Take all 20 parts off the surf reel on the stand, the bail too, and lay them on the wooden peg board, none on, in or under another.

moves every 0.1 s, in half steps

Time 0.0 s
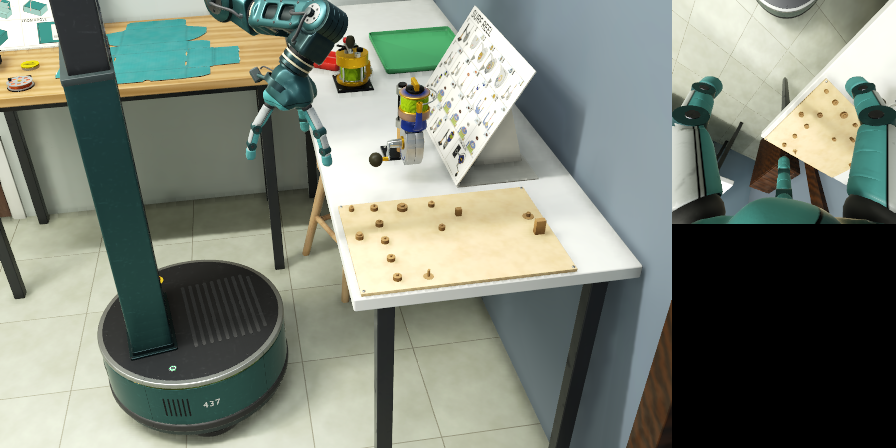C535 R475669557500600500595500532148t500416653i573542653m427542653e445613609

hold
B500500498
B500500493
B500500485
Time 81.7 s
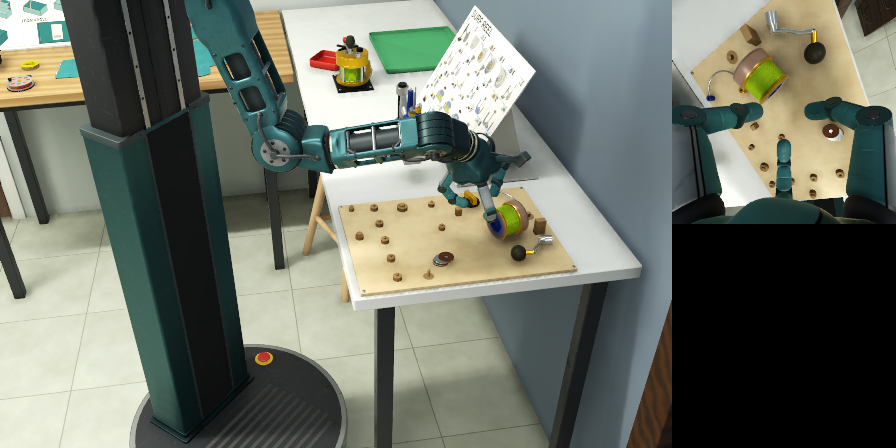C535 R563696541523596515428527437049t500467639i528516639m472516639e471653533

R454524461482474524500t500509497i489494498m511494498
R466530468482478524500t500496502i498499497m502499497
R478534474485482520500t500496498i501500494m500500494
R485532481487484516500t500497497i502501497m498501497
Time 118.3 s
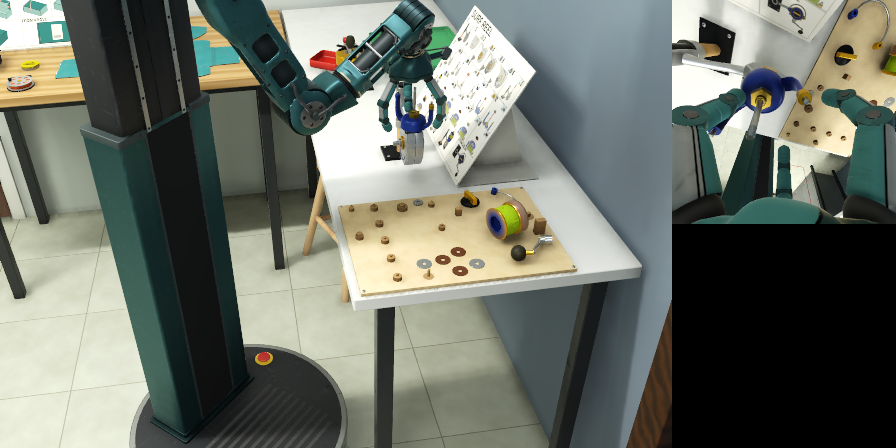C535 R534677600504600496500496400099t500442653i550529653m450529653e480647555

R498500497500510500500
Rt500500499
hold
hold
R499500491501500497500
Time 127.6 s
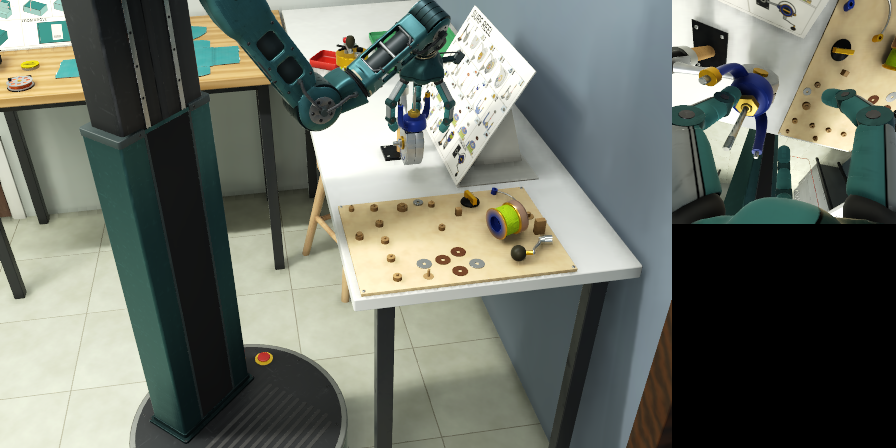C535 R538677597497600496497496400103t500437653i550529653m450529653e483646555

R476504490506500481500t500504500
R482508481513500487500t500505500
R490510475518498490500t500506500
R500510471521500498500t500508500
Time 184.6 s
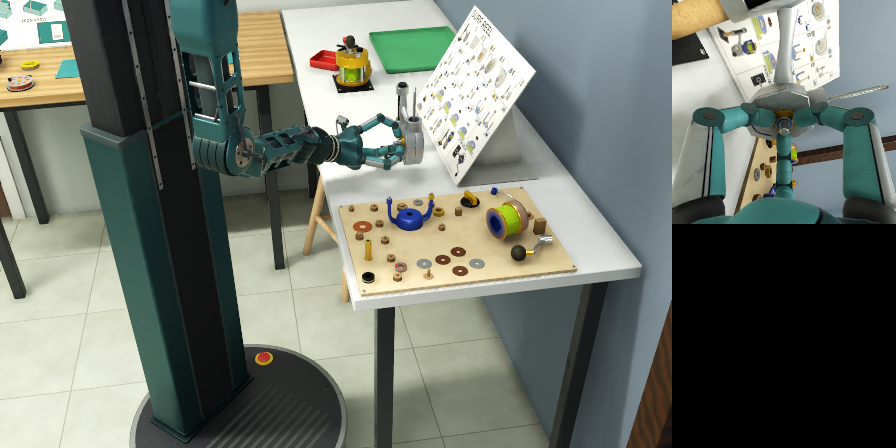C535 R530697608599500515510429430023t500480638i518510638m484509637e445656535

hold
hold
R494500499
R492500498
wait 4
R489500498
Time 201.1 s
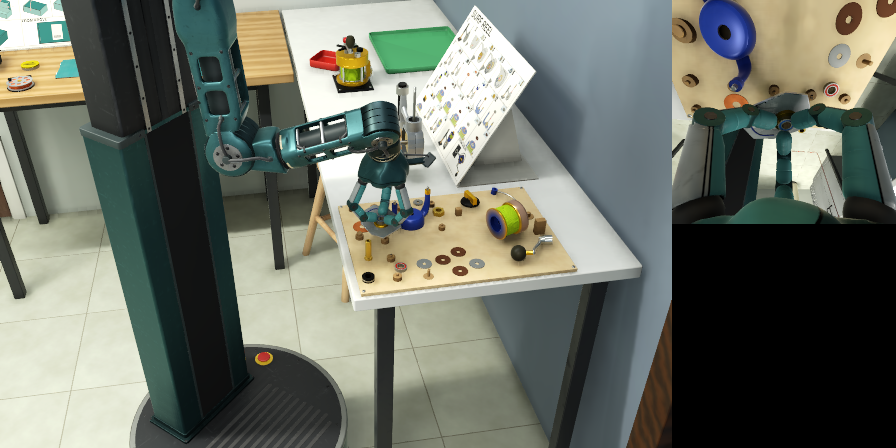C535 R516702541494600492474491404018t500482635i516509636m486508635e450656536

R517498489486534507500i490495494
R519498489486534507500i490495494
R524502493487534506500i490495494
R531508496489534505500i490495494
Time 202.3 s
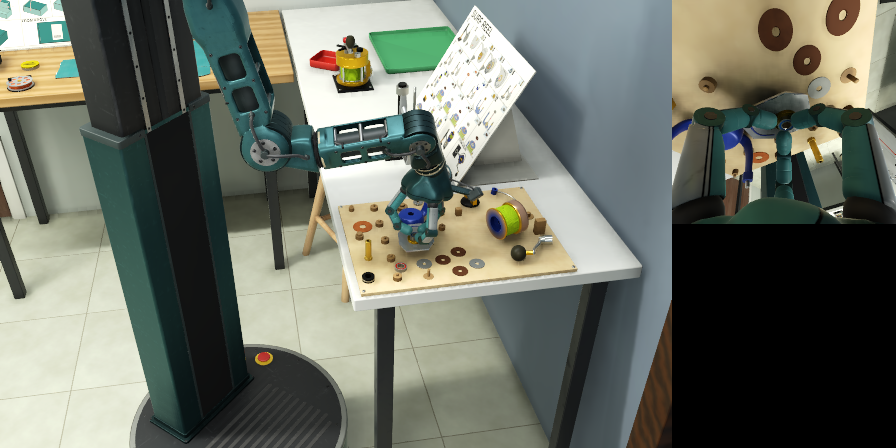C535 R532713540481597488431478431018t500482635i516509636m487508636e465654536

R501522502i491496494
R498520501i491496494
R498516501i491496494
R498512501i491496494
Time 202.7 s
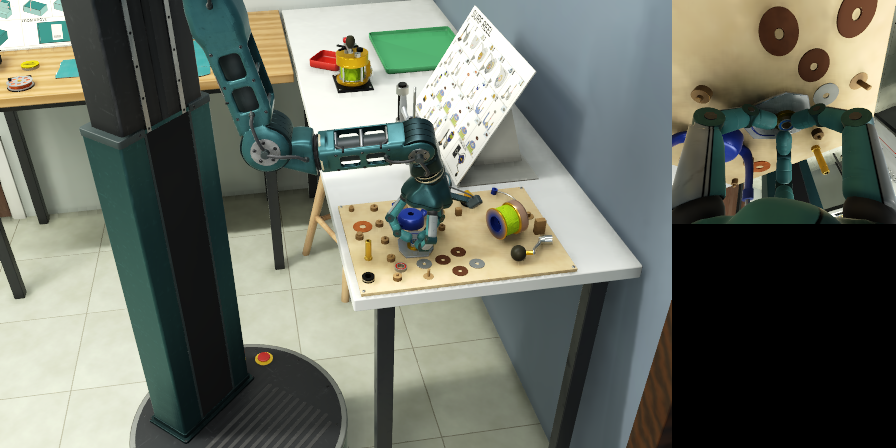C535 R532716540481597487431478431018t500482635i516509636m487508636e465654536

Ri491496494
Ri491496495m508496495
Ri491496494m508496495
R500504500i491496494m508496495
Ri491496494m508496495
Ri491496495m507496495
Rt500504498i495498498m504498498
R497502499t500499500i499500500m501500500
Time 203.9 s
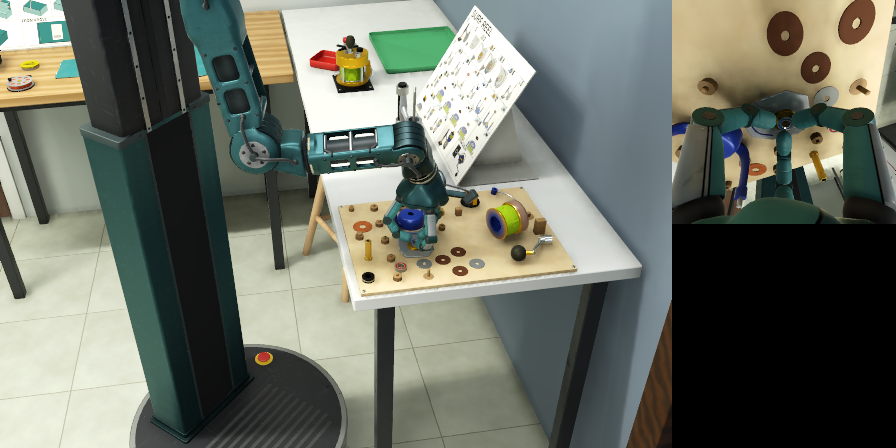C535 R533716540490599489434486426020t500481635i516510636m486508636e460655536

R496502493507498493500m498501500
R498504497t500499501m498501501
Rm498501501
hold
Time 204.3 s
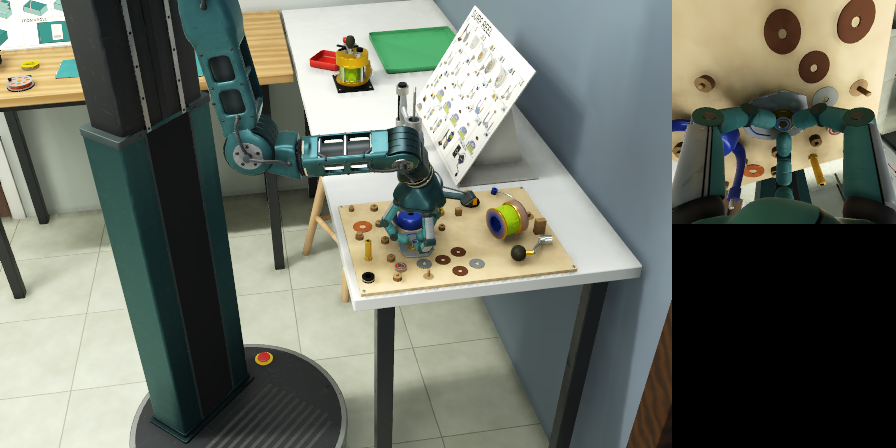C535 R532717540494600493434490425022t500481636i517510636m484509636e458656536

hold
Rt500503501i497499500m503498500
R500502500t500505501i496498500m504498500
Rm504497500
Rt500504500i496498500m504497500
Rt500504500i501500500m500500499
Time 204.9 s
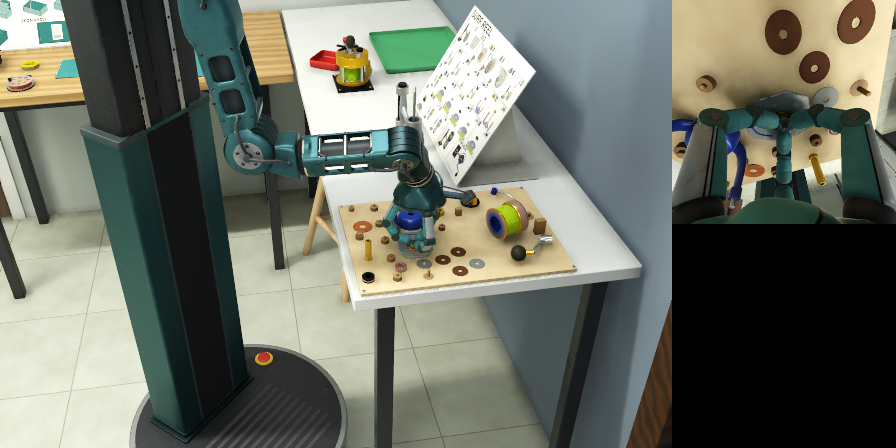C535 R532716540494600493434490425015t500485637i515508637m486508637e458656536

Rt500500499i499499499m501499499
Rt500502497i495497496m506497496
Rt500502498i494497497
hold
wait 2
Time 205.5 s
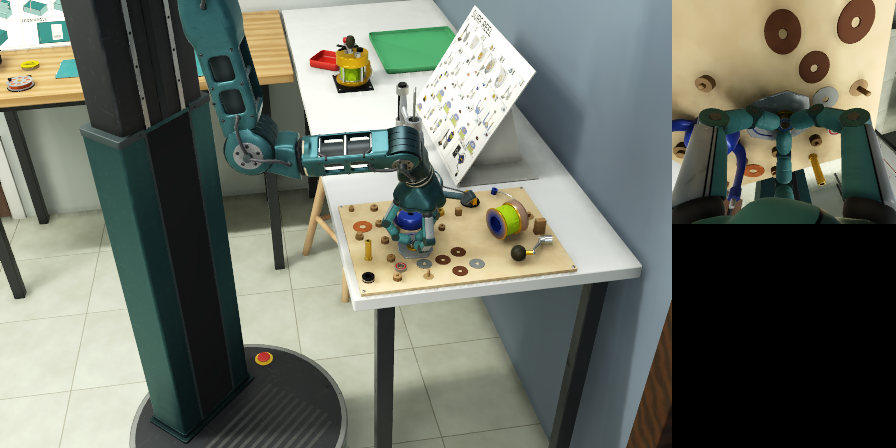C535 R532716540494600492434490425015t500485636i515508636m486508636e458656536

R500504500
R500506500498500501500
R500506500497500502500
R500508500495500503500
R500508500496500505500
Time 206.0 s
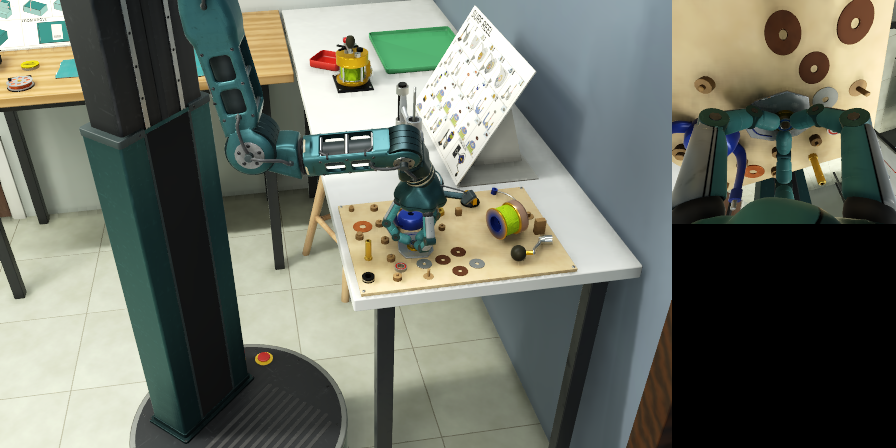C535 R532717540493599490434488426015t500485636i515508636m486508636e459655536

R497510499496500505500
R497510499495500506500
R497510499495500506500
R497510499495500506500
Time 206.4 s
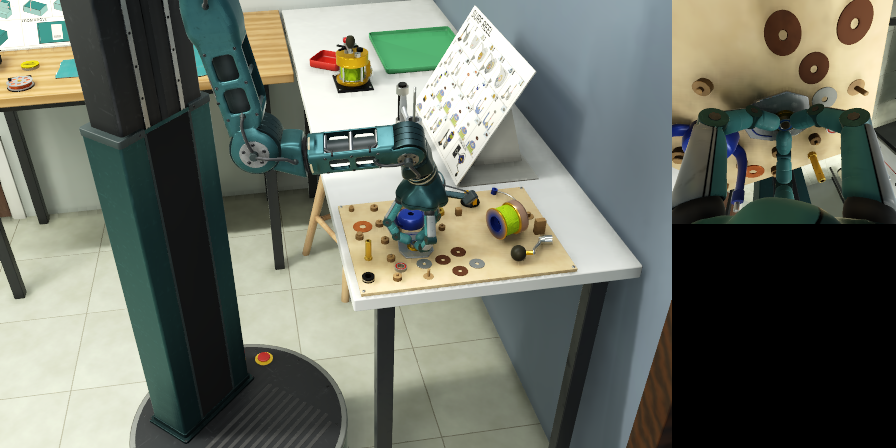C535 R532717540490599487435484426015t500485635i515508636m486508636e461655536

R497510499495500506500
R497510499495500506500
R498510501495500506500
R498510501495500506500
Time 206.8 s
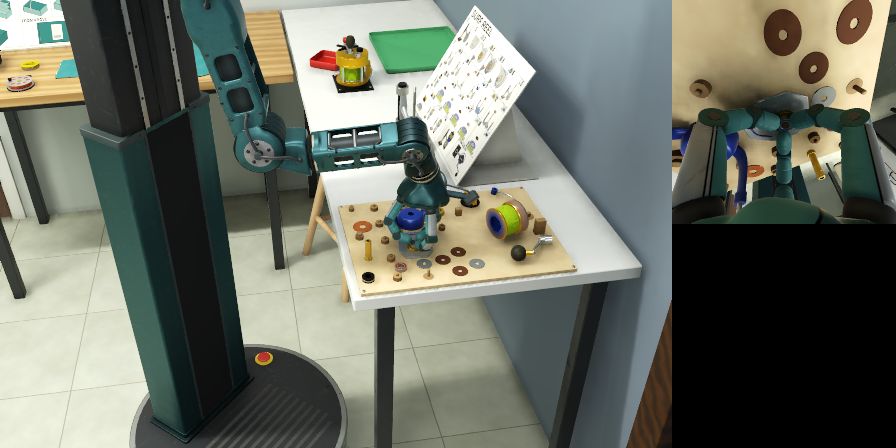C535 R532717540487598483435479427015t500486635i515508636m486508636e463655536

R497510499496500505500
R497510499498502504500
Rt500501501i494497496m506497497
hold
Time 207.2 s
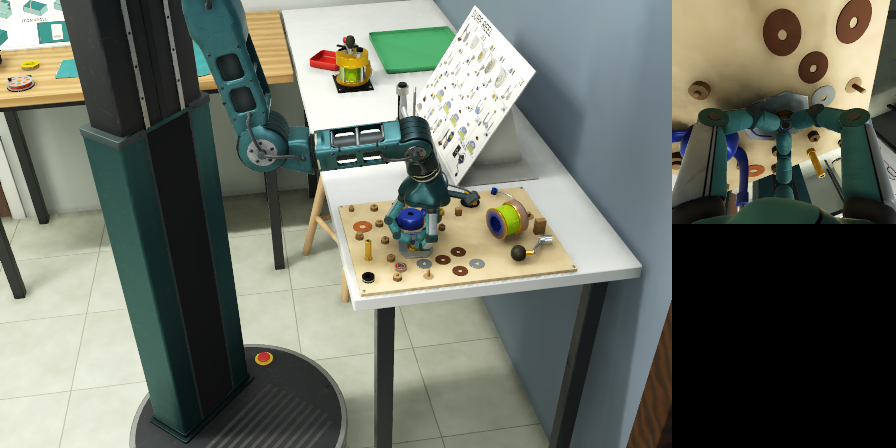C535 R532717540485597482435477428015t500486634i515508637m486508637e464655537

hold
R497506499502500499500i495498497m504498498
R497504499507500496500t500500501i499499499m501499499
R496504498512500492500t500499500i501500500m499500500
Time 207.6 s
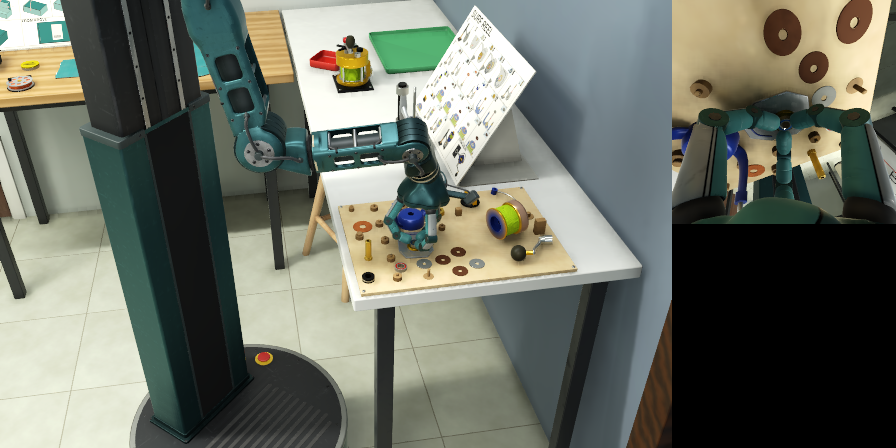C535 R532716540488598485434481427015t500485635i515508636m486508636e462655536

R496502498512500489500t500498500i501501500m499501500
R498502497512500489500
R499500498510500490500m499501500
Ri501501500
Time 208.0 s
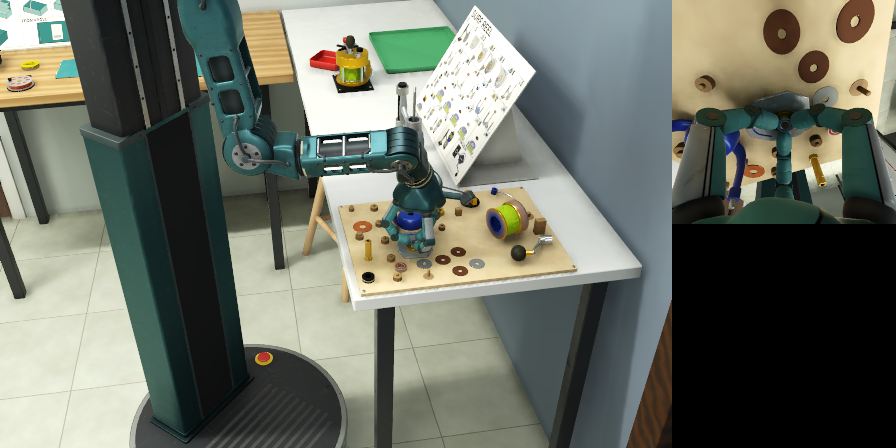C535 R532717540495600493434491426018t500484635i515509636m485509636e458656536

R500500500m498501500
Rt500499500m499501500
Rt500498501
hold
Rt500499501
R500502500
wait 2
R499502498t500502501i498499500m502499500
Rt500504501i496498500m504498500
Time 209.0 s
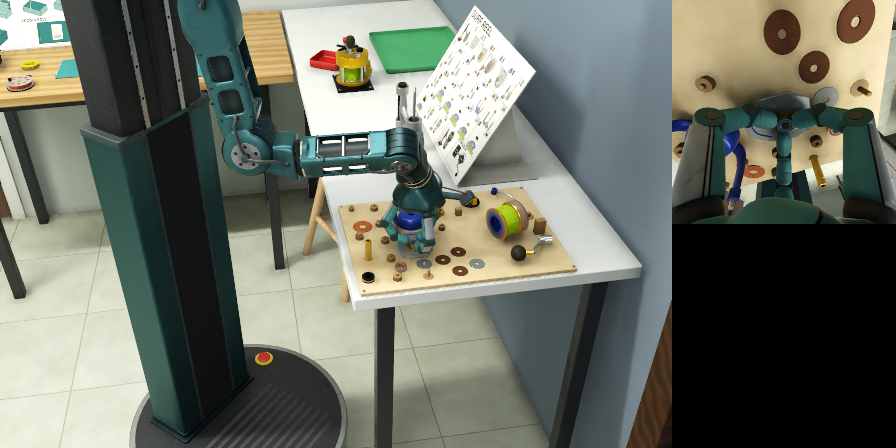C535 R532717540495600493434492426020t500482636i516509636m484509636e457656536

Rt500504501m504498500
Rt500504501i498499500m501500500
R497502499t500504500i500500499
Rt500502498i494497496m506497496
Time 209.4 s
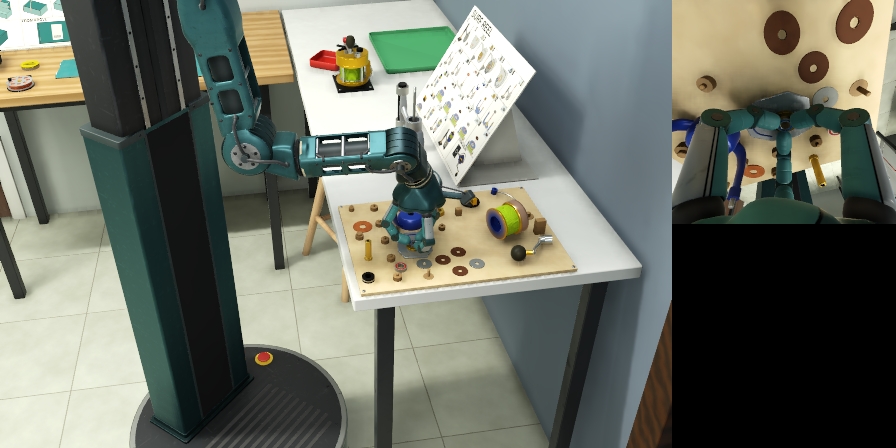C535 R532716540495600493433492426015t500486637i515508637m485508637e457656536

hold
Rt500502498m507496496
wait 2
Rt500501500i497498499m503498499
Rt500499500i499500500m501500500
Ri501500500m499500500
Rt500498500i502501500m498501500
R500502500t500498500
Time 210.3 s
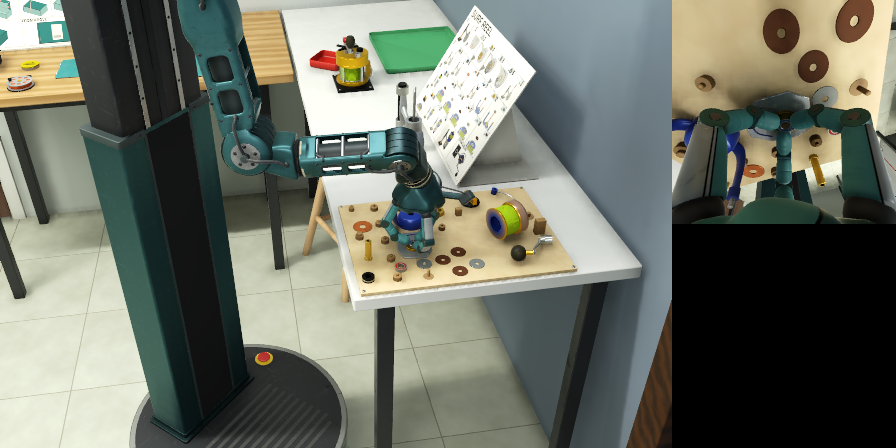C535 R532717540495600493434492426016t500485636i515509636m485509637e457656536

hold
R499500498503500498500
R496500498507500496500i499500500
R496500498507500493500
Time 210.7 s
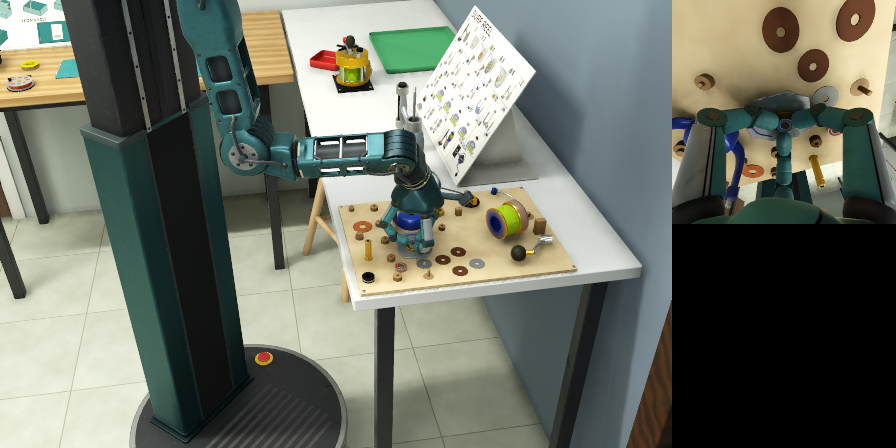C535 R532717539496600495434494426019t500484636i516509636m484509637e456656535

R499502498505500494500
R499504498505500497500
hold
hold
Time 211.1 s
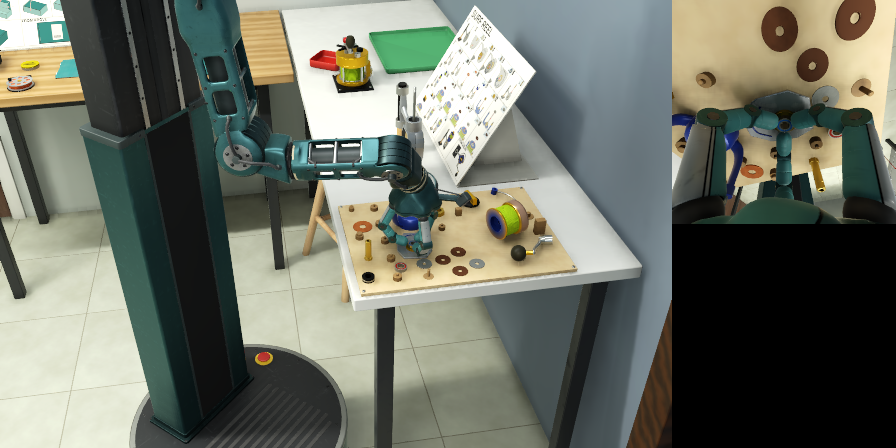C535 R531717539500600499433499426019t500484636i516509636m484509636e455656535

hold
Rt500504500m504498500
hold
Rt500499500m504498500
Rt500500499i498499499m501499499
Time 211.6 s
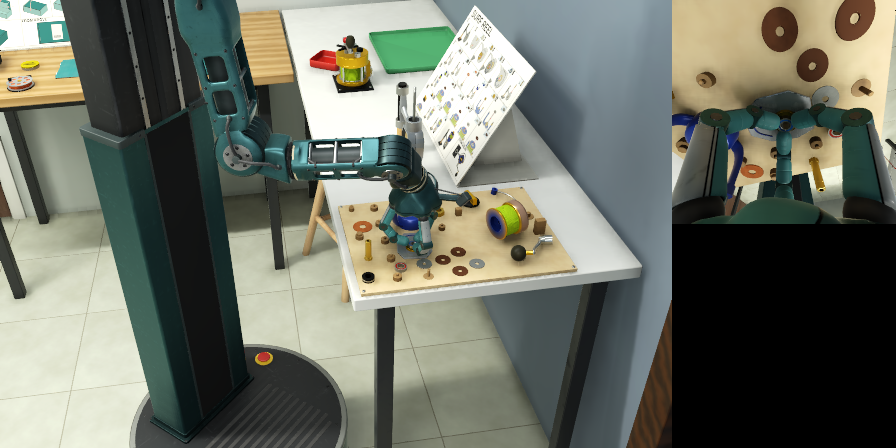C535 R531717539500600499433499426016t500485636i516509636m486508637e455656535

Rt500502498i495497497m504498497
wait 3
R500500500
Rm503498498
R501498502
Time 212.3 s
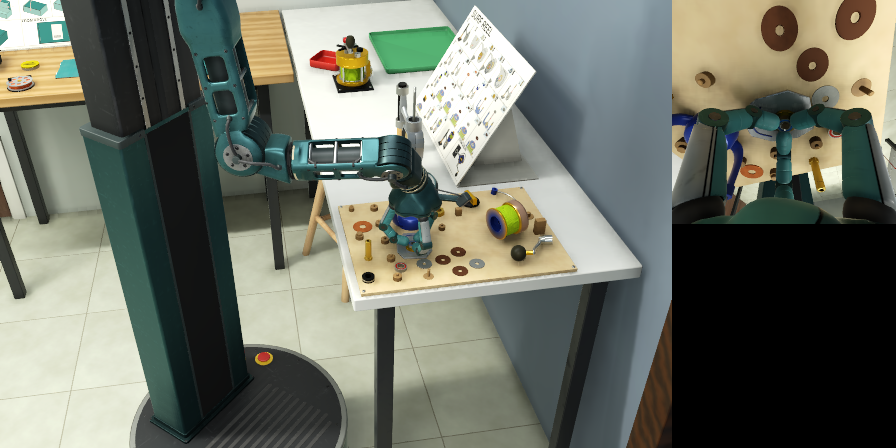C535 R531717539500600499433499425015t500485635i515509636m487508636e455656535

hold
R500496500
R500494500
R500494500
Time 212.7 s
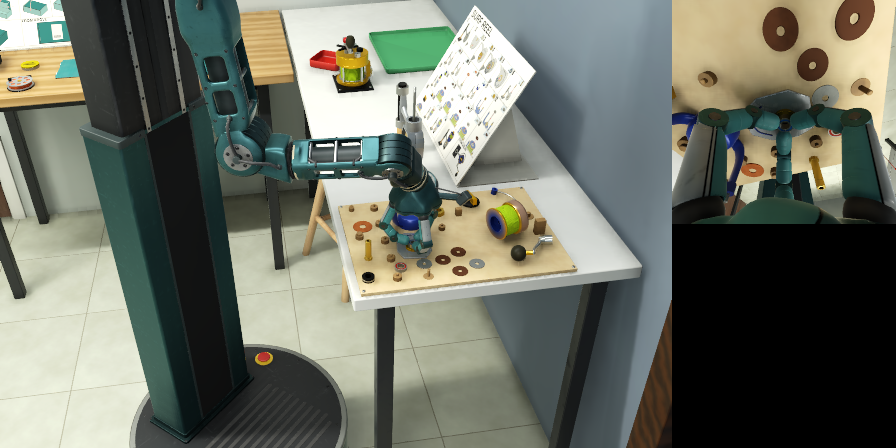C535 R531716539500600499433499425015t500485636i515509636m487508636e455656535

R500494500
R500494500
R500494500
hold
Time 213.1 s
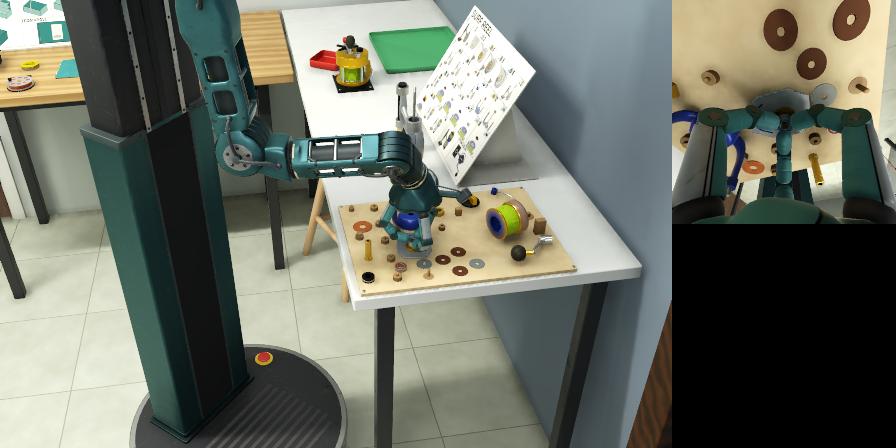C535 R531715539500600499433499425015t500485636i515509636m487508636e454656535

hold
hold
R500490500
R500480500500498500500
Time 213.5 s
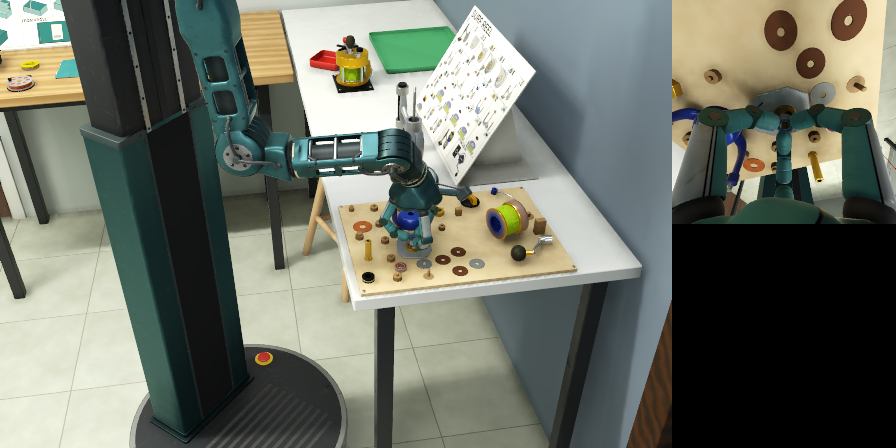C535 R531714539500600499433499425015t500485636i515509636m487508636e454656535

R494470499499492498500
R487462499501486497500
R470462499501478497500i497497498
R453468498501470497500
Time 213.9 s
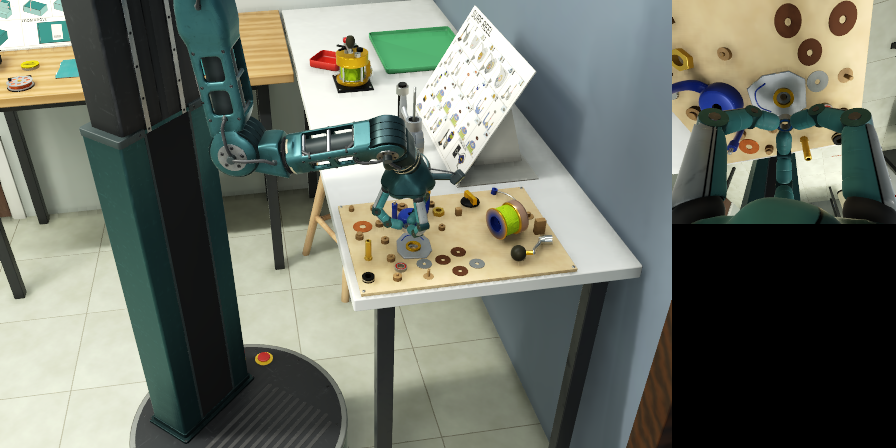C535 R527706539502600499444500417015t500485636i515509636m487508636e452656536

R440480500500468500500
R437490504501468502500i497497498
R444506509501470502500i497497498
R454518517501472502500i497497498
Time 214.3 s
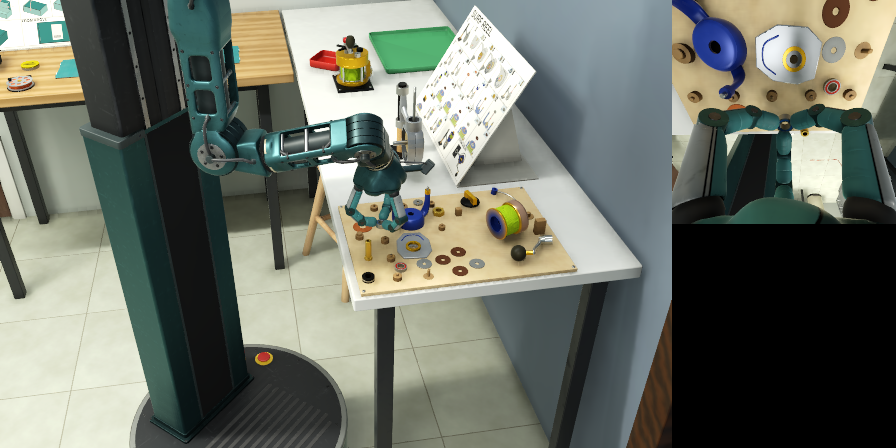C535 R516704540502600500462501407015t500485636i515509636m487508636e444656537

R467530520499474503500i497497498
R481536518499478503500i497497498
R491536511499484503500i497497498
R497534507498490504500i497497498
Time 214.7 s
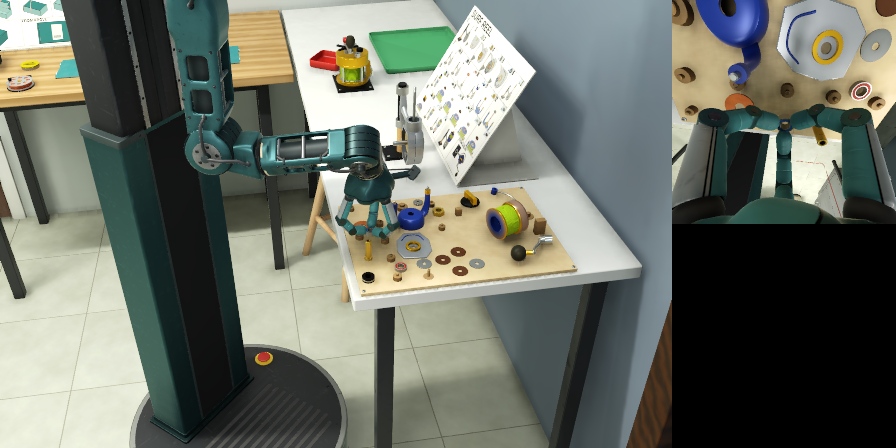C535 R510712544500600500479500402015t500485636i515509636m487508636e441656537

R499530503i497497498
R498524501i497496498
R500518500i497496498
R500514500i497496498m502498498
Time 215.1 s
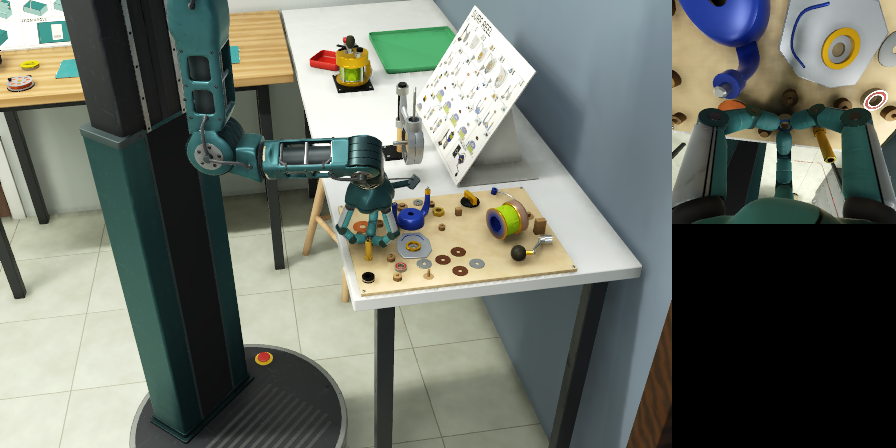C535 R510717544499600499480499402015t500485636i515509636m487508636e442656537

R500508500i497496498m502498498
Ri497496498m503498498
Ri497497498m503498498
Ri497496498
Ri498497499m502498499
R500500500t500501500i499499500m501499500
R500496500t500499500i501500500m499500500
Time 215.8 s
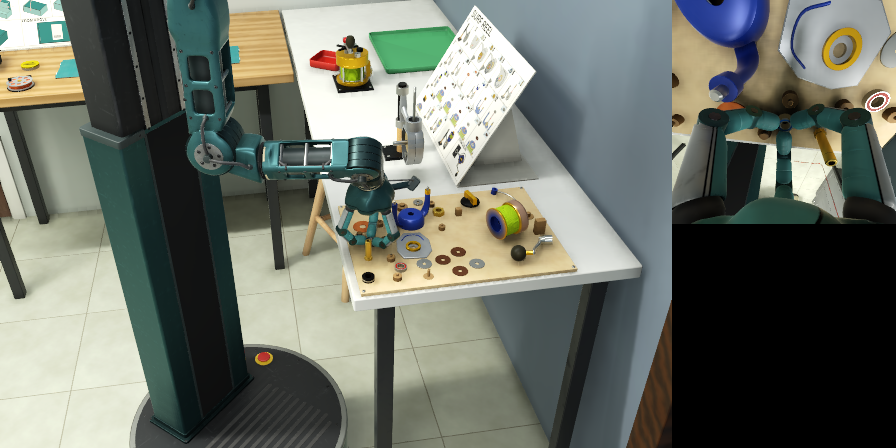C535 R510718544499600499480499402015t500485636i515509636m486508636e442656537

R500488500t500498500i501501500m499501500
R501476502499498498500t500497500i502501500m498501500
R502466506493496497500t500495500i503502500m496502500
R502460511488492496500
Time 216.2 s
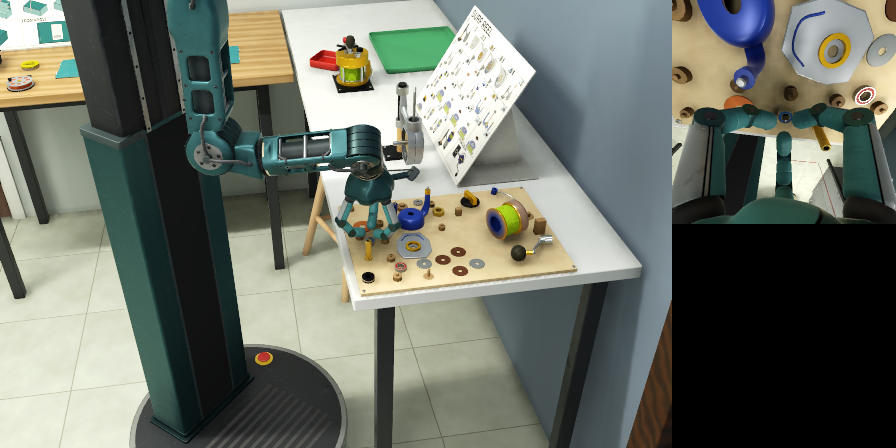C535 R510712545501600496482496402022t500481636i517510636m484509636e441656537

R503460519480488492500t500497500m497502500
R505462528475484488500t500499501
R504464541475480481500t500499501
R503466551474478476500
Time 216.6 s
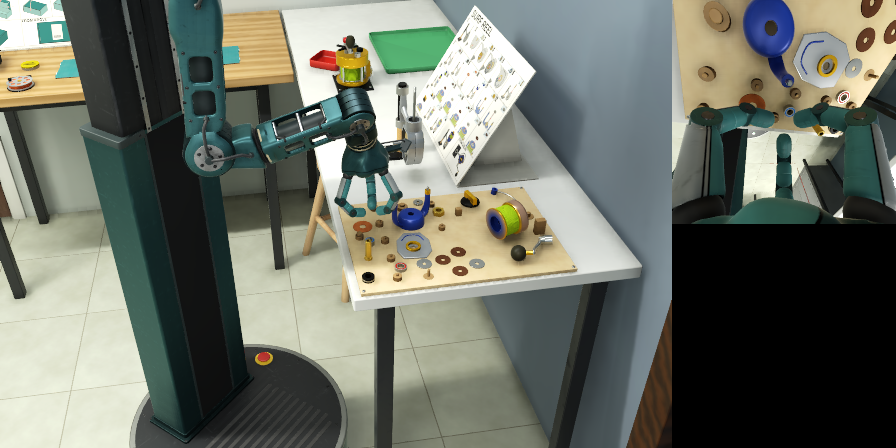C535 R512704552514597479493479402026t500479636i518510636m482511636e439656535

R501472562477474470500
R502476571480472463500
R500482575482470459500
R500486575485470457500
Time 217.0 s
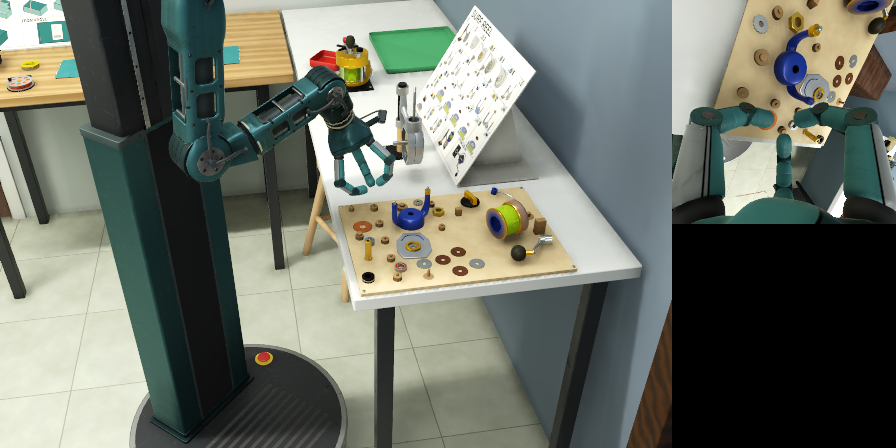C535 R513698567545584470505464407026t500479636i518510636m482511636e436655530

R502490574490470456500
R501494572491468458500
R501500572491468458500
R501504569492468457500
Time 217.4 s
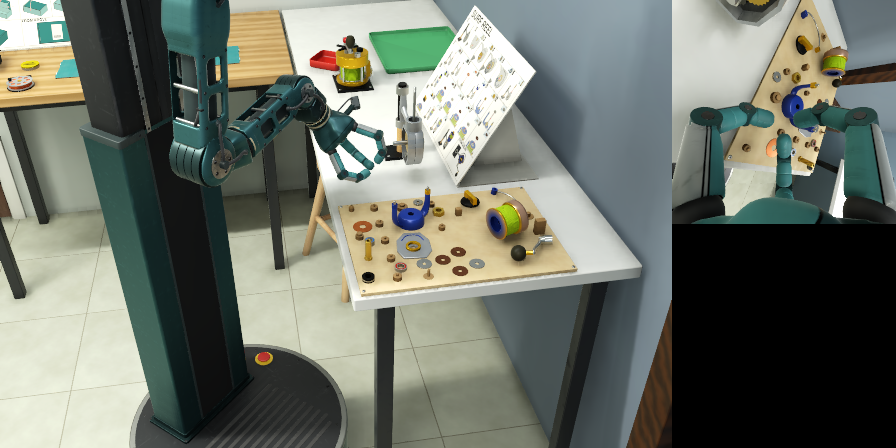C535 R514697582575562478512454412026t500479636i518510636m482511636e438655524

R503504565491470458500
R506506562490472461500
R508506555491474462500
R510506547491476465500
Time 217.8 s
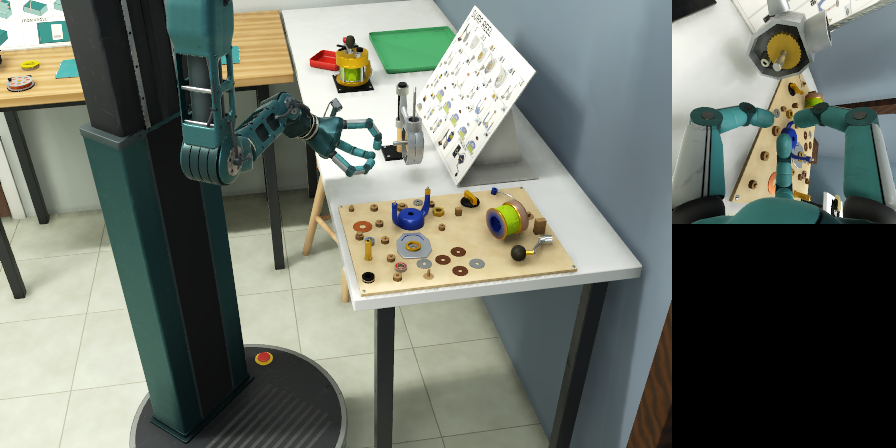C535 R516697596593536491514444419026t500479636i518510636m482511636e442655525

R511506541490478468500
R513504537491480470500
R515502529491482472500
R516502523490482475500
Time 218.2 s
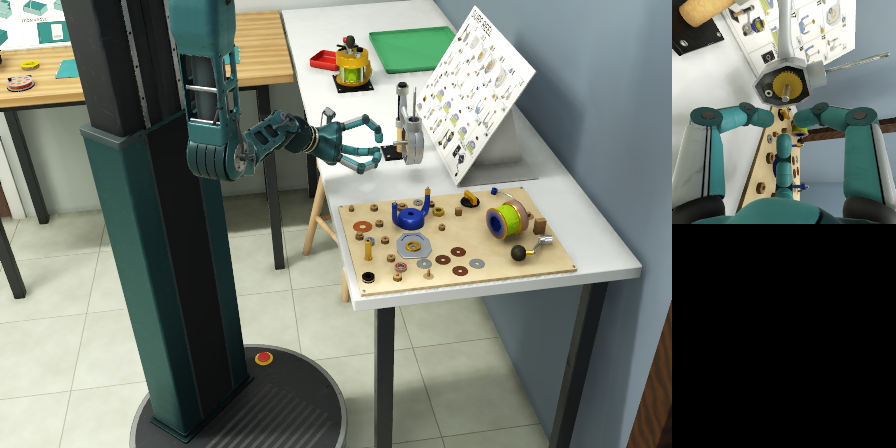C535 R519697603599514504512435425026t500479636i518510636m482511636e444656529

R517502518493484478500
R516502513492486481500
R521502510493488486500
R529500507495490489500
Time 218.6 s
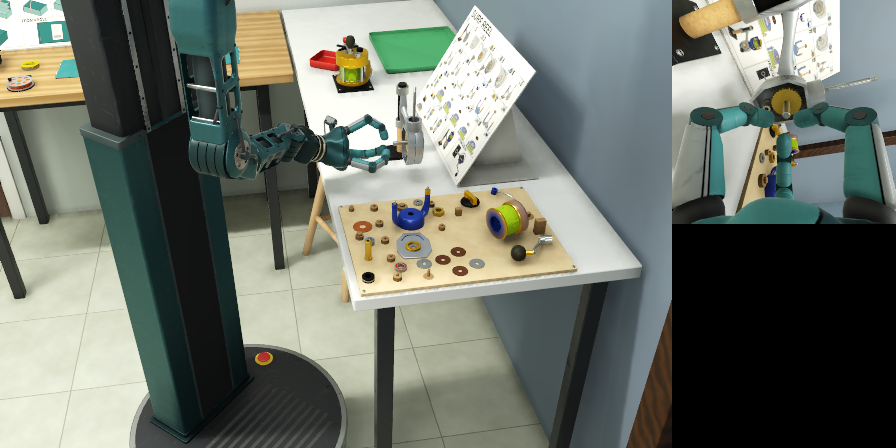C535 R524698607599502513511429430026t500479636i518510636m482511636e444656531

R531500506
R529500504
R525500505500500500500
R519500504
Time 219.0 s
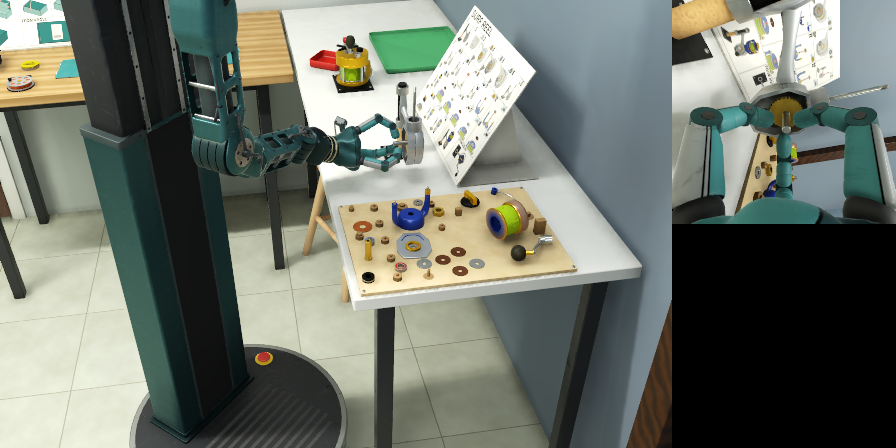C535 R530697608599500515511429431026t500479636i518510636m482511636e445656534

hold
hold
hold
R500500500t500505500i496498500m504498500
hold
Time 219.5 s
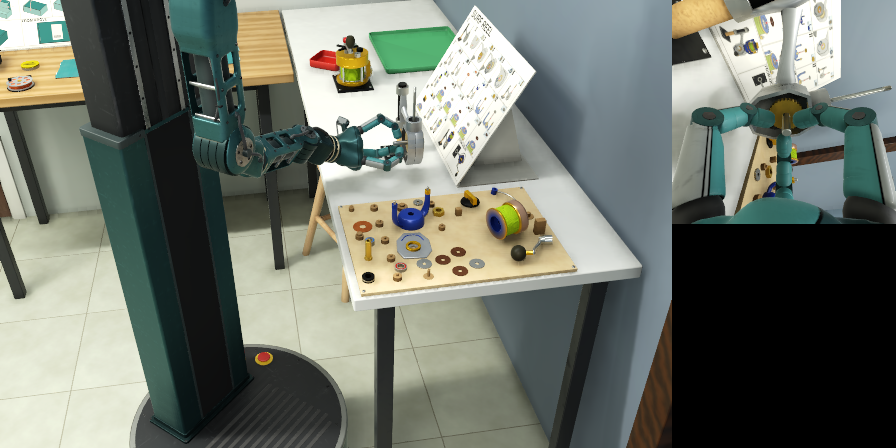C535 R530697608599500515511429431024t500480637i518510636m482510636e446656535

Rt500505500i496498500
Rt500504500i496498500m504498500
Rt500504500i496498500m504498500
Rt500504500i496498500m504498500
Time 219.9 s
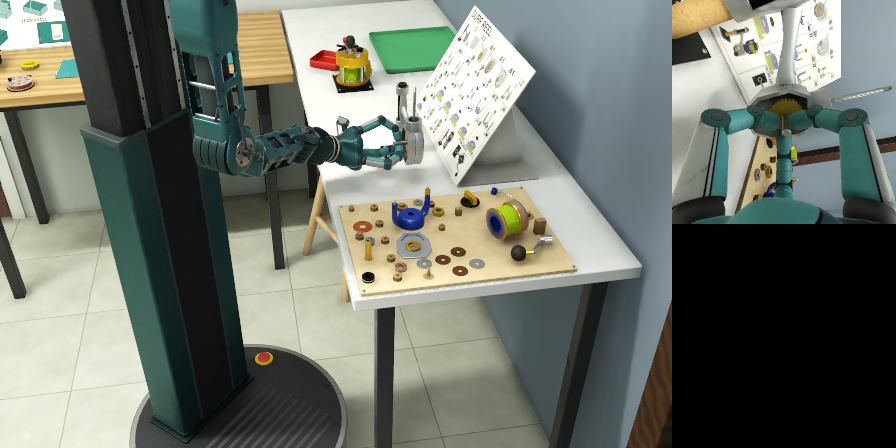C535 R530697608599500515511429431013t500486637i513508636m487508636e446656535

Rt500504500i501500500m504498500
Rt500504500m504498500
Rt500505500m504498500
Rt500500499i499500500m501500500
Rt500506494i489493492m509495492
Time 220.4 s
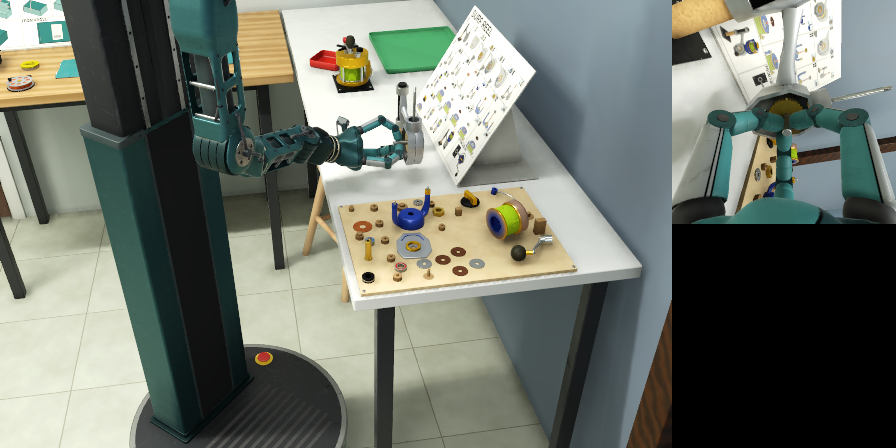C535 R530698608599501515511429431007t500490636i513508637m491505637e446656535

Rt500514488i479488482m518490482
Rt500516486i477487478m521488478
Rt500515488i478488480m520488480
Ri479488481
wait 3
R497500499
hold
Rt500516487i478487479m521488478
R494500499t500518484i475486475m523487474
